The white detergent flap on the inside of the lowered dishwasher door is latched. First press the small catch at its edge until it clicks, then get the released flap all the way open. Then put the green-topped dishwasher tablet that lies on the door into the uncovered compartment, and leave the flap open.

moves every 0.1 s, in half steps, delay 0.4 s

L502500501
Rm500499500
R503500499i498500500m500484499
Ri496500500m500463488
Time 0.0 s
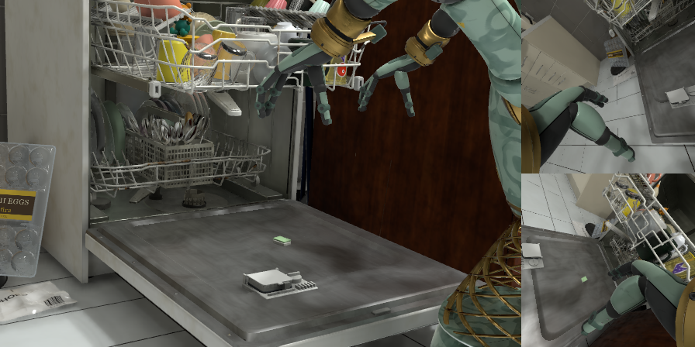C514 R564556631500600500409500543081t513490603i518589604m503590605e602477586 L515546537500600500591500458081t513510603i518411604m503410605e552492473

Ri496500500m501452468
Ri497500500m502463463
Rm501483472
Rm501496487
Rm500498494
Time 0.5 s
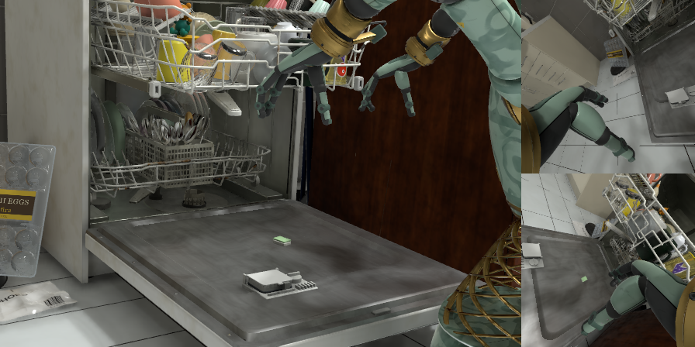C514 R565556631500600500409500543069t513490603i515589604m504554594e602477586 L515546537500600500591500458081t513510603i518411604m503410605e552492474

Rm500500496
R500504500m500500497 L501504498
R500516500e496516502 L501514498e499516502
R502528501e499532502 L502526501e499530502
R503540499e499542502 L502538501e498540503
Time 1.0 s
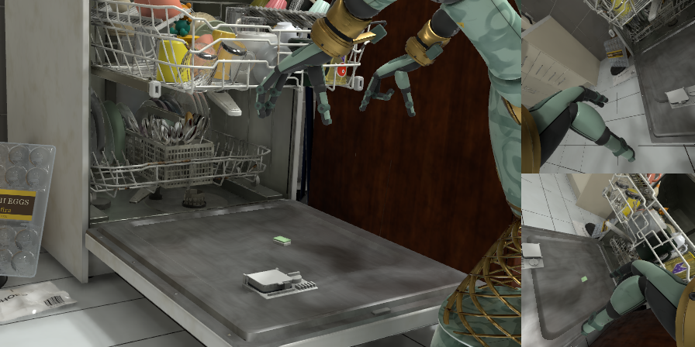C514 R565556631500600500409500543060t513489603i513589604m505536564e602477586 L515546537500600500591500458081t513510603i518411604m503410605e552492474

R503550499e496544507 L502550501e496544502
R502552501e495544508 L503552499e496544502
R500546500e497544505 L501544498e499540502
R501540498e497542501 L500538500e499540502
R503538499e497540501 L502538501e498540503
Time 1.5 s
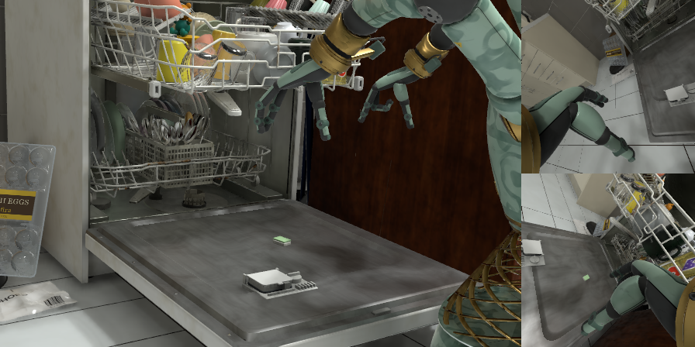C514 R565565631500600500409500543061t513489603i513589604m505537563e602485587 L515555537500600500591500458081t513510603i518411604m503410605e552501474

R502538501e497540501 L502538501e499540502
R502540501e498542503 L503540499e499540502
R500538500e497542501 L503536499e499540502
R500538500e497540501 L500536500e499540502
R502538501e499540502 L500538500e499540502
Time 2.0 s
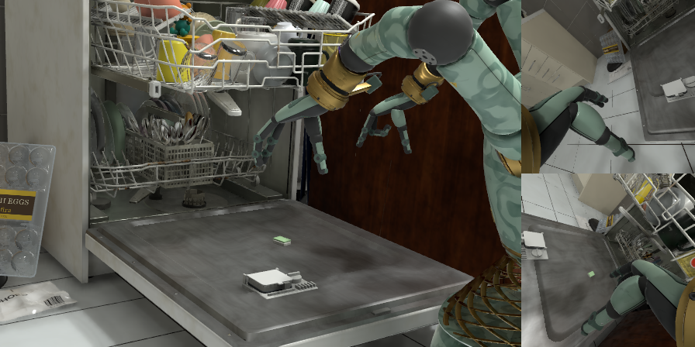C514 R565576631500600500409500543061t513489603i513589604m505537563e601496587 L515567537500600500591500458081t513510603i518411604m503410605e551512474

R503536499e500540500 L502536501e499540502
R501526498e503538492 L502524501e502536501
R500512500e501522496 L501510498
L501502498
hold
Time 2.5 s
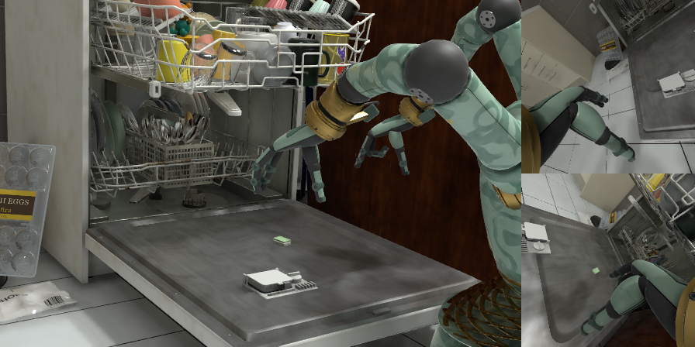C514 R565587631500600500409500542061t513489603i513589604m505537563e602507587 L515577537500600500591500458081t513510603i518411604m503410605e551523474

hold
hold
hold
R503502499e522492521
Re550482547
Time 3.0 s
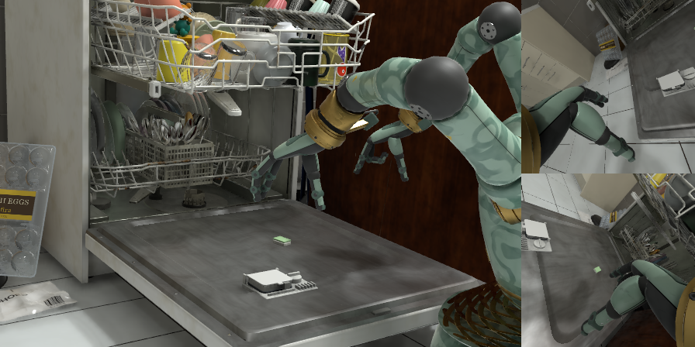C514 R564589631500600500409500542061t513489603i513589604m505537563e602510586 L515579537500600500591500458081t513510603i518411604m503410605e552525473

Re560484561
Re555492558
R500500500e541500546
Re527504532
Re516504523
hold
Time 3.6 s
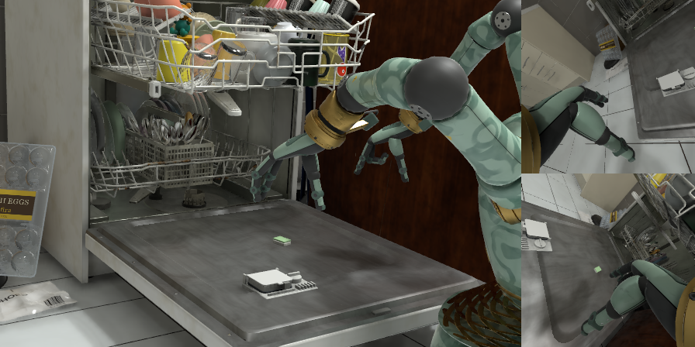C514 R565589631500600500409500542061t513489603i513589604m505537563e614507597 L515578537500600500591500458081t513510603i518411604m503410605e552525473

Re505502510
hold
Re503504509
hold
hold
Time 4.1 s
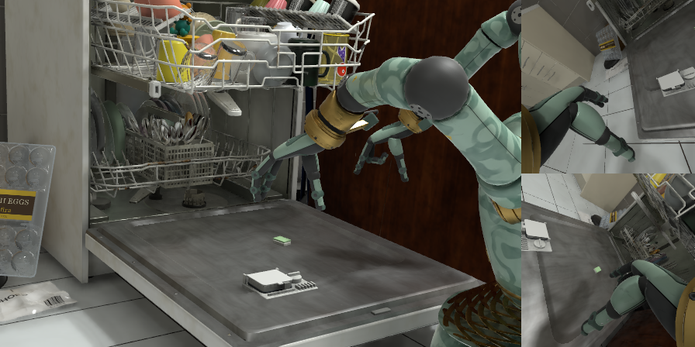C514 R565589631500600500409500543061t513489603i513589604m505537563e620507603 L515579537500600500591500458081t513510603i518411604m503410605e552525474

Re503502507
hold
hold
Re503502507
hold
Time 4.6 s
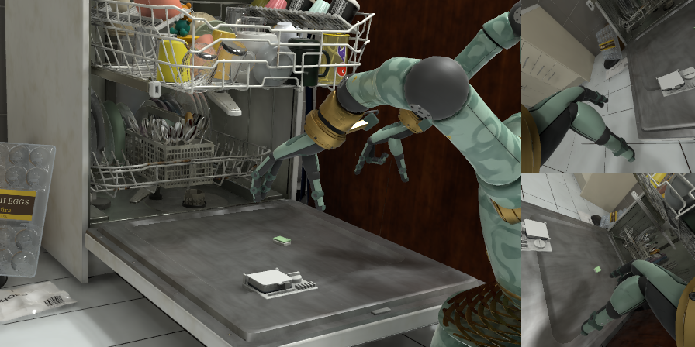C514 R565589631500600500409500542061t513489603i513589604m505537563e620507604 L515579537500600500591500458081t513510603i518411604m503410605e552526474

R498500496t500506501i500494501
R492504490501496498500t500512501i500489501
R483512479499490497500t500513501i500487501
R466520464499482494500t500513500i500487500
R452526449501476491500t500512500i500487500
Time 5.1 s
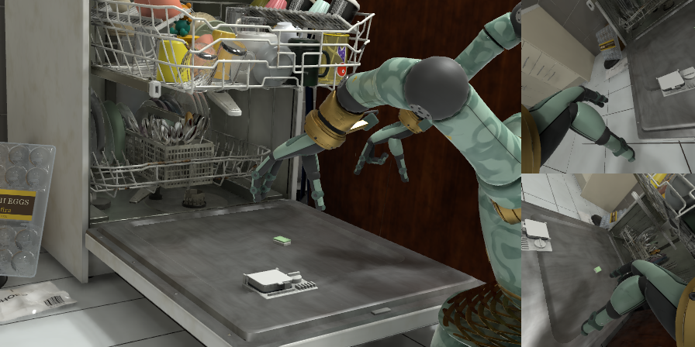C514 R565589631500600500409500542060t513490603i513589604m505537563e621508605 L515579537500600500591500458081t513510603i518411604m503410605e552526474

R443530437499472490500t500513500i500488500
R437534428499468490500t500508500i500493500m500500499e435526498
R434536426499466490500t499500500i500499500m501500500
R435536428499466490500t500502500i500498500m501500500
R435536428499468490500t500501500i499499500m500500501
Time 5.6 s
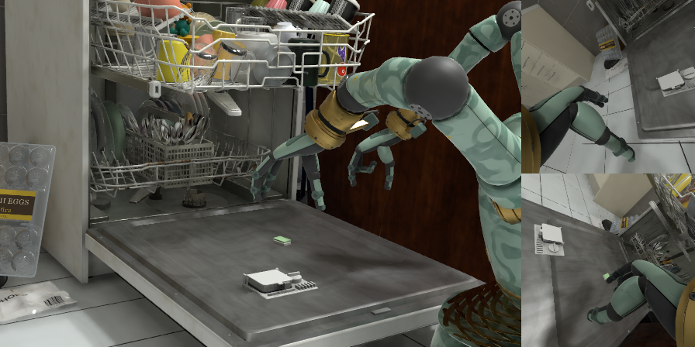C514 R557593623505600501405505531035t513506605i513571605m505537563e613509604 L515579537500600500591500458081t513510603i518411604m503410605e552526474

R433536427499468490500t501515497i501485497m500500499
R434536426498466489500t500501500i499499500m499500500
R437538428498466489500t500500501i500502500
R440540434499468490500t500496501
R448542444501468491500
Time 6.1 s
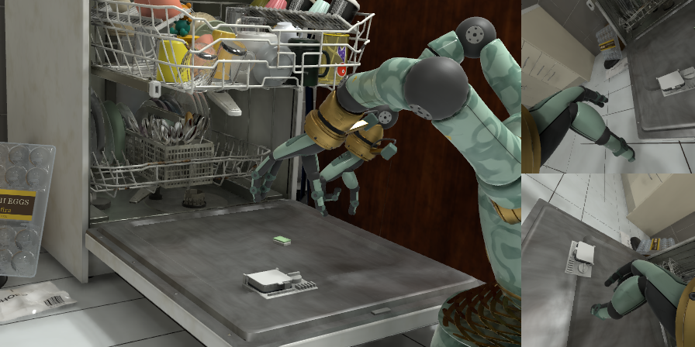C514 R538604602517598505402517498023t513514605i513563605m506536563e591521601 L515579537500600500591500458081t513510603i518411604m503410605e552525474

R464548460500472493500
R481548478499478494500
R492538490498486496500
R498524499499492497500
R500510500500496500500
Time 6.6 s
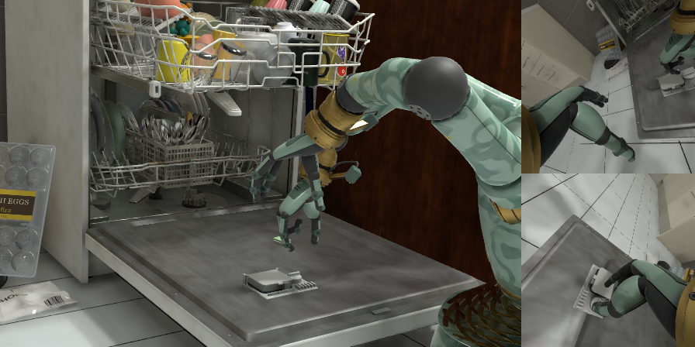C514 R523614585526596510409528470020t513517605i513562605m505536562e579537597 L515579536500600500591500458081t513510603i518411604m503410605e552525473

hold
hold
hold
hold
hold
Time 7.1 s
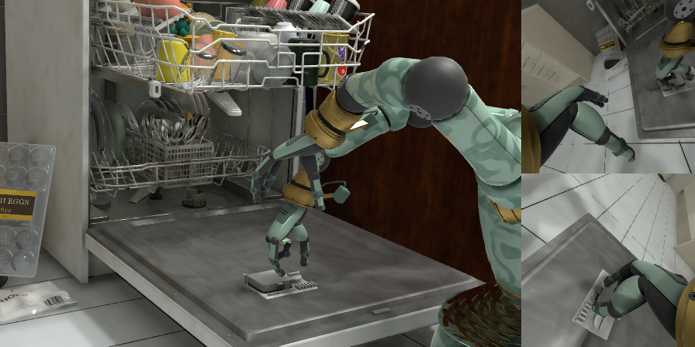C514 R520622582528595513414531459020t513517605i513563605m505536562e575549596 L515579537500600500591500458081t513510603i518411604m503410605e552525473

hold
R504508498
R506516499
R504516498
R503514499
R505512503
R508508505
R513508509
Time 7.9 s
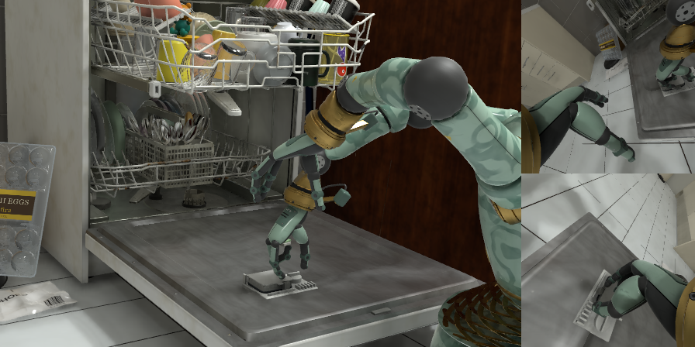C514 R521624582528595513414531459020t513517605i513563605m505536562e575549596 L515579537500600500591500458081t513510603i518411604m503410605e552525473

R515508510i499501501
R515506510
R517508511
R517510511
R517512514i499497500
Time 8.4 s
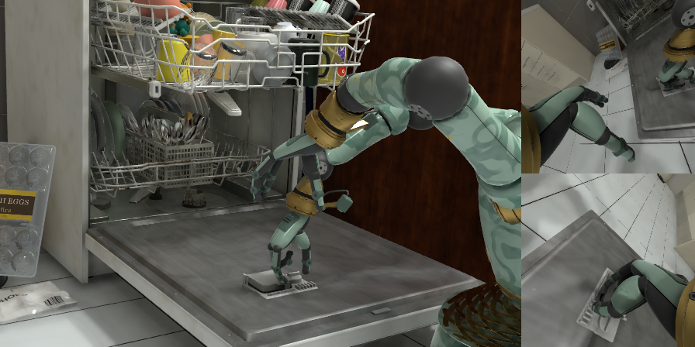C514 R522626582527595513414530459020t513517605i513562605m505536562e575550597 L515579536500600500591500458081t513510603i518411604m503410605e552525474

R519514515i500494500
R519514515i499491500
R516516513i499488500
Ri499485499
Ri499482499
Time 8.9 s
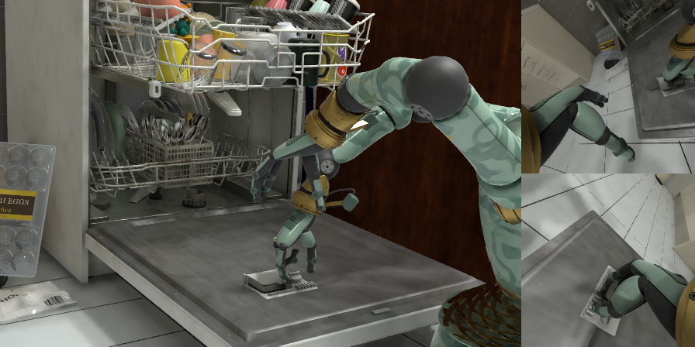C514 R524626584526596512414528458024t513517604i513570606m505536562e576546599 L515579536500600500591500458081t513510603i518411604m503410605e552525474

Ri500480498
Ri500479498
Ri500477497
R511516509i500475496
R506510506i501474496
R503504502i501473495
R501492498506500494500i502472495
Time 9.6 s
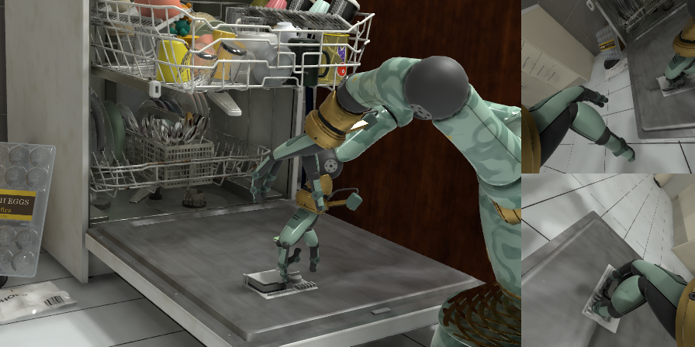C514 R525625584525596511413527458025t513517604i513572606m505536562e576546600 L515579537500600500591500458081t513510603i518411604m503410605e552525474

R501480496507500500500i502472494
R507466497508498505500i502477495
R509464504510494511500t500499500i499509502
R502478533512492515500i498518504
R492496564514490519500i499517504
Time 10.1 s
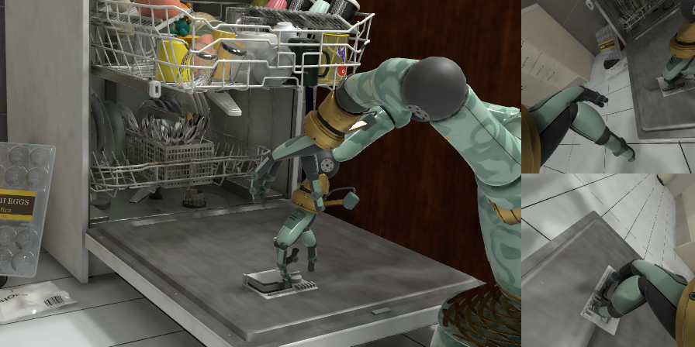C514 R524624584526596514414529459013t513517604i514548603m505536562e576545598 L515579537500600500590500457081t513510603i518411604m503410605e552525474

R487506582515490522500
R486508594515490522500
R487506597516490520500
R487508597517490521500
R487508597516488523500i499501500 L502500501
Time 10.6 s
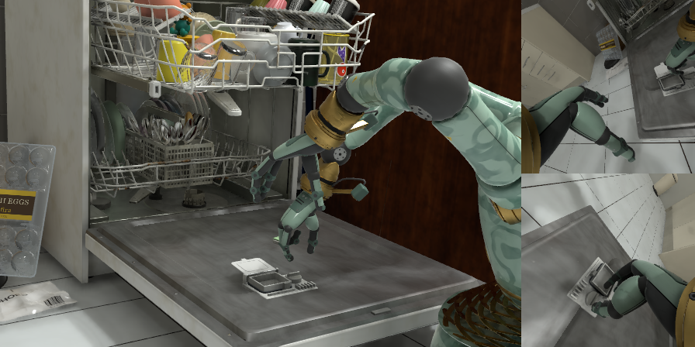C514 R523619593512596525414522455020t513516604i513560605m505537562e579538600 L515579536500600500591500458081t513510603i518411604m503410605e552526473

R486508594516488523500
R489510593516490523500
R495514592516490523500
R503520590515488522500
R508524586515488522500
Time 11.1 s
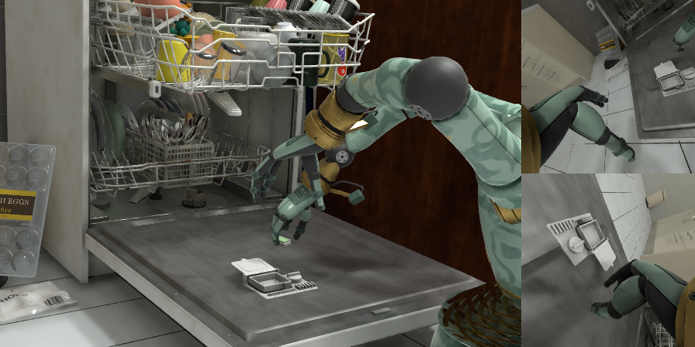C514 R518621620489592538415511448021t513515604i513562606m505537562e584543614 L515579537500600500591500458081t513510603i518411604m503410605e552525473

R511522579514492519500
R511518567513494516500
R508512546510494511500
R505508525504496508500
R502502508
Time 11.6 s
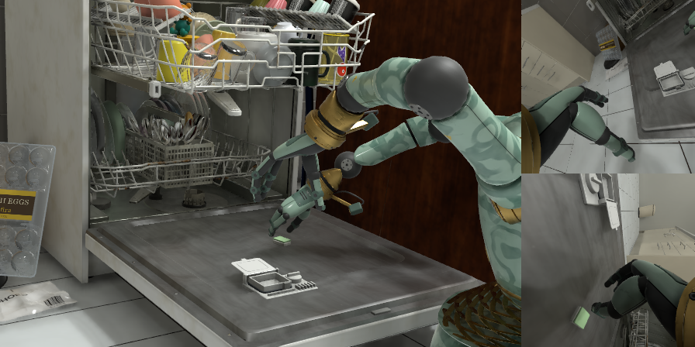C514 R517627648465580549420502440022t513515604i513563606m505537562e597565630 L515579537500600500591500458081t513510603i518411604m503410605e552525473

hold
hold
hold
hold
hold
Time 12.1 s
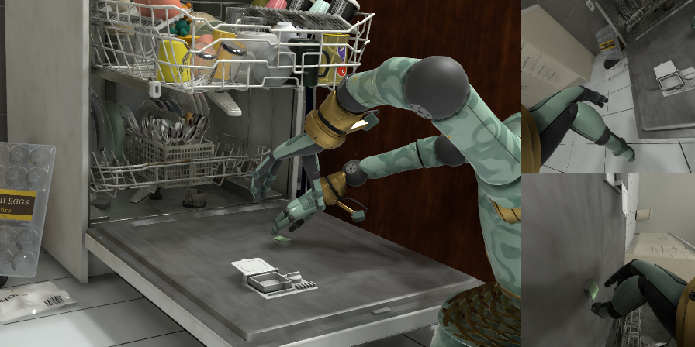C514 R519629655459576551422500438022t513515604i513563606m505537562e600573631 L515579537500600500591500458081t513510603i518411604m503410605e552525473

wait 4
R502498497
hold
hold
hold
R501506498
R502514497
R502518497
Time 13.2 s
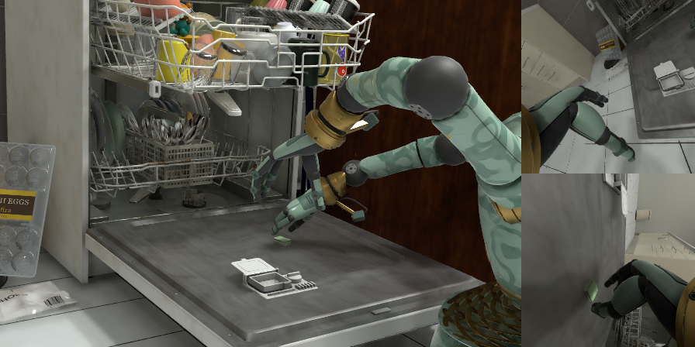C514 R519629654459576551422500438022t513515604i513563606m505537562e600573631 L515579537500600500591500458081t513510603i518411604m503410605e552525473

R501516498t500504500i500494500
R501514498t500505500
R502512497t500505500i500493500
Rt500504500i500493500
Rt500504500i501493500
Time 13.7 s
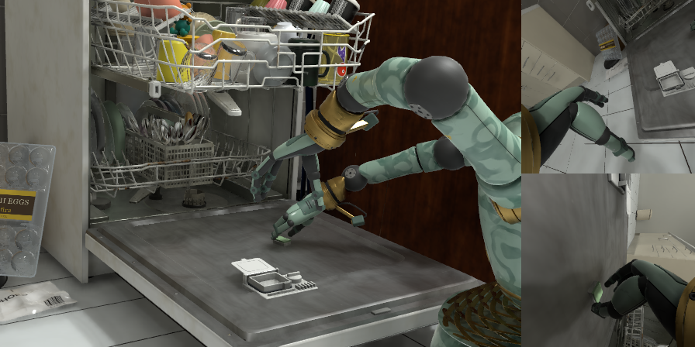C514 R519632654459576551422500438021t513516604i513563606m505537562e600575630 L515579537500600500591500458081t513510603i518411604m503410605e552525473

Rt499500500i500496499
R502500501t500504499i501494498
Rt501509498i501491497m500500498
Rt501513497i501490497m500500497
hold
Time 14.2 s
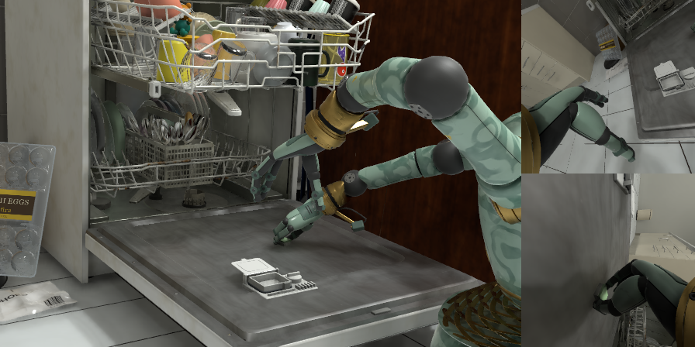C514 R519634654459576551422500438013t513520605i513554606m505536562e599577629 L515579537500600500591500458081t513510603i518411604m503410605e552525473

Ri502489497m500500497
R501496496t502512497
R501488496m500500497
R502480494
R498474475502500501500
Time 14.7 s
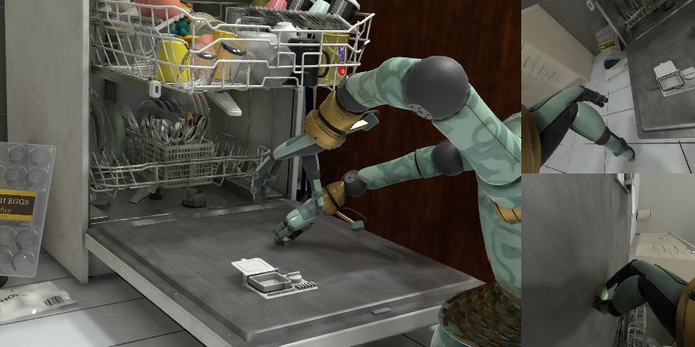C514 R519634654459576551422500438011t512521604i513553605m505537559e599577629 L515579537500600500591500458081t513510603i518411604m503410605e552525474

R494472455i501488496m500500498
R494474443500502500500
R496476437498502499500
R497478436t500512497m500500498
R496478426498502499500
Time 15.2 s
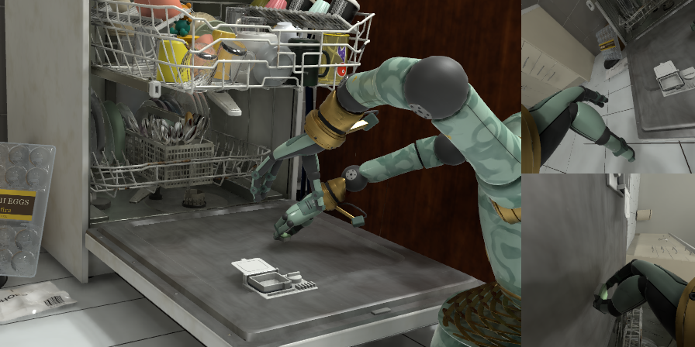C514 R518630650459575552422500438011t513522604i513553606m505537557e600573631 L515579537500600500591500458081t513510603i518411604m503410605e552525473

R494480415500504500500
R493486409501504498500m500501499
R491492404501504498500
R491498401500504500500
R491500401500504500500
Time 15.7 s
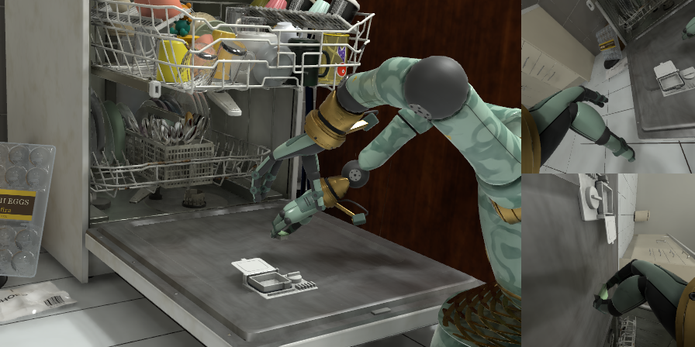C514 R516623629460575552420499440011t513522604i513553605m505537554e586548619 L515579537500600500591500458081t513510603i518411604m503410605e552525474

R489500400e476496413
R489502400499502502500e484506430
R493506412e489512447
R494510432498502499500e491518463
R496516459498502499500e492522483
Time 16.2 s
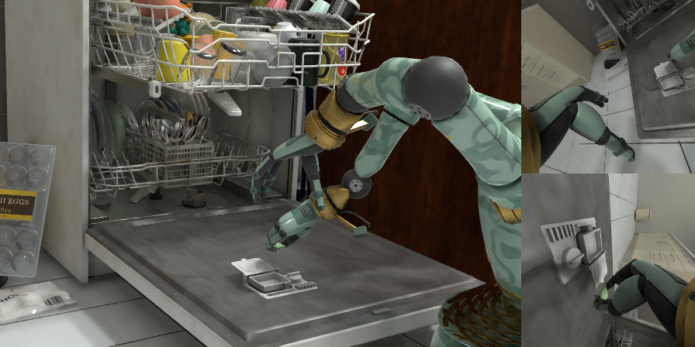C514 R513622605462575554418501443011t513522604i513553605m505538553e577541598 L515579537500600500591500458081t513510603i518411604m503410605e552525474

R499520483e494522498
R502512494e496514502
Re498508503
hold
hold
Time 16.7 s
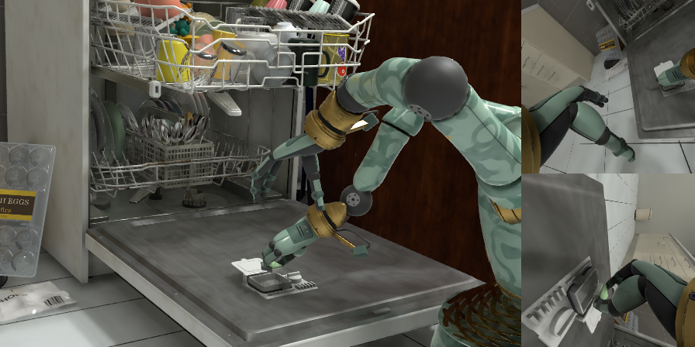C514 R511625586464575555417500444011t513522604i513553605m505538553e574545584 L515579537500600500591500458081t513510603i518411604m503410605e552525474

hold
hold
hold
R499500504
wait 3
R502506501
